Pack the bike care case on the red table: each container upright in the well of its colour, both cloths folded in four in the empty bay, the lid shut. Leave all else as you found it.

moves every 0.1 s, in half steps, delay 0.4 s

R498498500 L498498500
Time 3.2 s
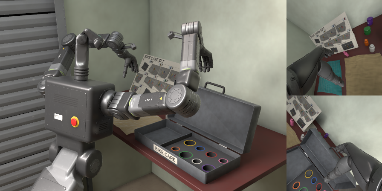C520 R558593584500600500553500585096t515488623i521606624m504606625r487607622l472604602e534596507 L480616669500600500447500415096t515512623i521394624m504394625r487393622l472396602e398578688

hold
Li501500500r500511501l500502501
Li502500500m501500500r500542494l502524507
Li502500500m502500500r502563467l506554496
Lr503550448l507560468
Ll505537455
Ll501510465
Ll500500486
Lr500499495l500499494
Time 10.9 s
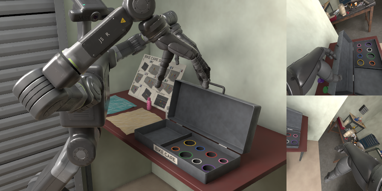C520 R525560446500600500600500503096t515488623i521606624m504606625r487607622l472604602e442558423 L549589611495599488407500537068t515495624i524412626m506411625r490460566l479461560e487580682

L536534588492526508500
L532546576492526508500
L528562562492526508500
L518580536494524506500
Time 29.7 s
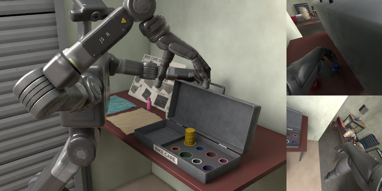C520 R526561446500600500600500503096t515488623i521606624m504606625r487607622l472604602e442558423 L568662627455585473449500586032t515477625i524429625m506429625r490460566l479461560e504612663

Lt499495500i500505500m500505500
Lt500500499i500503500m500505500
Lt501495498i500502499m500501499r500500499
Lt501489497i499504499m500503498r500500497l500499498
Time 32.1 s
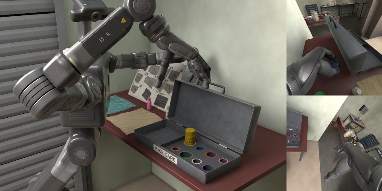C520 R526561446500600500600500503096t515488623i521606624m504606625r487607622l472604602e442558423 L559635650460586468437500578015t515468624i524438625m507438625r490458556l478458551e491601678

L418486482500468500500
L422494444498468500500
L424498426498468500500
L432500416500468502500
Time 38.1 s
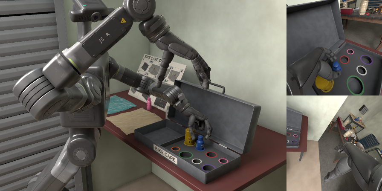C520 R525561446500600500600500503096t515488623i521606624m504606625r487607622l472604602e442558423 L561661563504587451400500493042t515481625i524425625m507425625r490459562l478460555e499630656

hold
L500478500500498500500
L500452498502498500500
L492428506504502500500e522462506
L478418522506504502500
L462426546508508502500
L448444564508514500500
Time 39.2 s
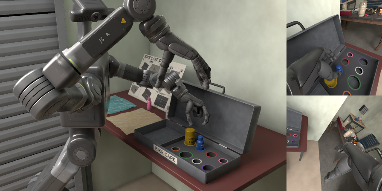C520 R526561445500600500600500503096t515488623i521606624m504606625r487607622l472604602e442558423 L556644568502589454400500495042t516482625i523425625m507425625r490460566l479461559e502621660

L440482584506516502500
L442484586506514502500
L446486588504510500500
L448488590504510500500
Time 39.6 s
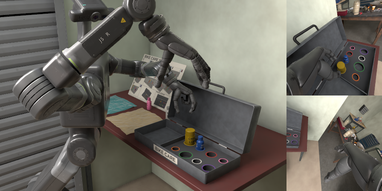C520 R525560446500600500600500503096t515488623i521606624m504606625r487607622l472604602e442558423 L544636585498592460400501506042t516482625i523425625m507425625r490460566l479461559e489612676

L452490592504510500500
L458492596504508500500
L464492598504508500500e382414496
L470492600504510500500e398432486
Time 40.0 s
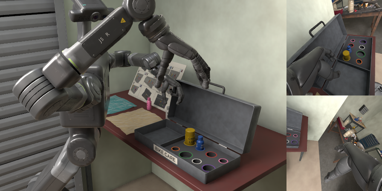C520 R525560446500600500600500503096t515488623i521606624m504606625r487607622l472604602e442558423 L532633600495593464401500515042t516482625i523425625m507425625r490460566l479461559e466598690

L482494602504514500500
L496498602504518500500
L522500596504520500500
L548502590506520498500
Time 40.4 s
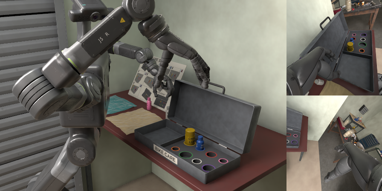C520 R525560446500600500600500503096t515488623i521606624m504606625r487607622l472604602e442558423 L521631620493594467402500521042t516482625i523425625m507425625r490460566l479461559e439579692

L564504584506520498500
L572504580504518498500
L576504572504518498500
L580506564504518498500
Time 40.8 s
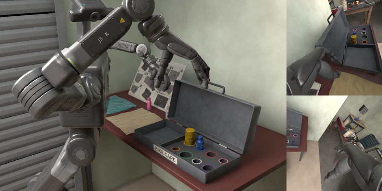C520 R525560446500600500600500503096t515488623i521606624m504606625r487607622l472604602e442558423 L518630642491595471405500531042t516482625i523425625m507425625r490460566l479461559e429574690

L590512540504518498500
L600518516504516500500
L604522492504514500500
L602524474504512498500e608536468
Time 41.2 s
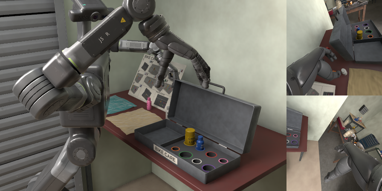C520 R525560446500600500600500503096t515488623i521606624m504606625r487607622l472604602e442558423 L533631662488596475411501546042t516482625i523425625m507425625r490460566l479461559e442583693

L598528462502510498500
L592528456502508498500
L586534450502508500500
L582536444502508500500
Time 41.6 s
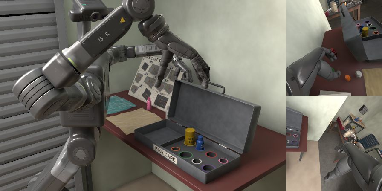C520 R525560446500600500600500503096t515488623i521606624m504606625r487607622l472604602e442558423 L553635667486597479417500556042t516482625i523425625m507425625r490460566l479461559e466595690

L576540438502508498500
L566544438502506498500
L544554456
L520560476500502498500
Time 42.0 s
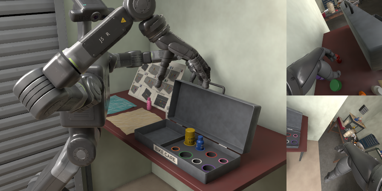C520 R525560446500600500600500503096t515488623i521606624m504606625r487607622l472604602e442558423 L573641658484597480422500562042t516482625i523425625m507425625r490460566l479461559e487601681

L504554494
L500536500
L500518502
L498508500
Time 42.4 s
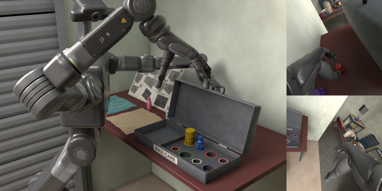C520 R526561446500600500600500503096t515488623i521606624m504606625r487607622l472604602e442558423 L586650647483597482425500566042t516482625i523425625m507425625r490460566l479461559e502605668

L498502500
hold
hold
Lt499494500i500505500m500504500
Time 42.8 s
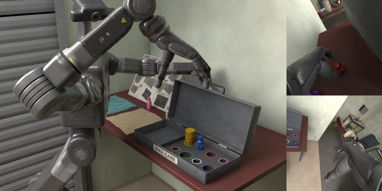C520 R526560446500600500600500503096t515488623i521606624m504606625r487607622l472604602e442558423 L588660645484597482425500566042t516482625i523425625m507425625r490460566l479461559e503609666

hold
Lt500495500i500505500m500504500
Lt500495500i500505500m500504500
Lt500495500i500505500m500504500
Lt500495500i500505500m500504500
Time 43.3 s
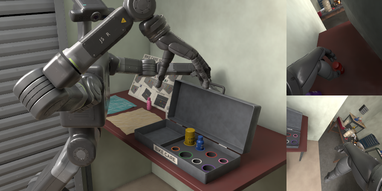C520 R526561446500600500600500503096t515488623i521606624m504606625r487607622l472604602e442558423 L587661645484597482425500566040t515481625i523426625m506425625r490460566l479461559e503609666

Lt500495500i500505500m500504500
Lt500498500i500505500m500504500
Lt500500499i500500499m500504501
Li500499499m500505500
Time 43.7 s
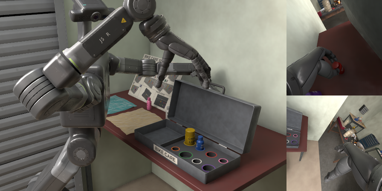C520 R526561446500600500600500503096t515488623i521606624m504606625r487607622l472604602e442558423 L587660645484597482425500566027t515473625i523433625m506431625r490460566l479461559e503609666

Lt500495499i500502500m500500499
Lt501489498i499506499m500502498r500500499l500500499
Lt501488497r500500497l500500497
Li499506499m500504499
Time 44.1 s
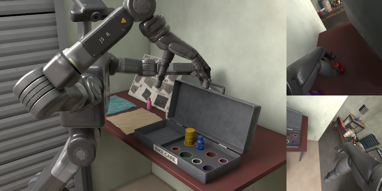C520 R526561446500600500600500503096t515488623i521606624m504606625r487607622l472604602e442558423 L587660645484597482425500566022t515473625i524436625m506436626r490460566l479461559e503609666

Lt501489497m499505498r500500497l501500497
Li499507498r500500497l501499497
hold
Lr500500497l500500498
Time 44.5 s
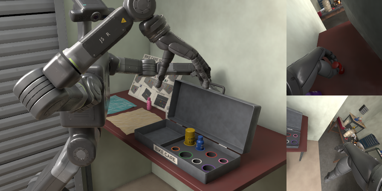C520 R526561446500600500600500503096t515488623i521606624m504606625r487607622l472604602e442558423 L587660645484597482425500566020t515471624i524436625m507436625r490460565l479461558e503609666

Ll500500498
L498486500r499499497l500500498
L498466502
L490440508500498500500e488470524
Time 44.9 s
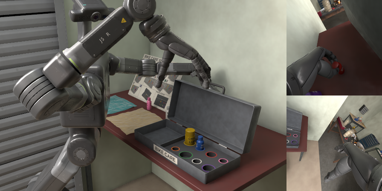C520 R526561446500600500600500503096t515488623i521606624m504606625r487607622l472604602e442558423 L587660645484597482425500566019t515470624i524437625m506436625r491460561l479460554e503609666

L476418516r500499499l500499499
L458412532500496500500t501487497i499507498m500505498
L442424544500492500500t501486496i499508497m500506498r500499499l500499499
L428440554500490500500t502485496r500499499l500499499
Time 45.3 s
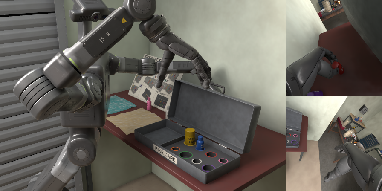C520 R526561446500600500600500503096t515488623i521606624m504606625r487607622l472604602e442558423 L587657645484597482425500566019t515470624i524437625m506436625r490459558l479460552e502608667

L422450554498490500500i499508498
L416456550498488502500r500499499
L410462544500488502500
L404468536502490500500
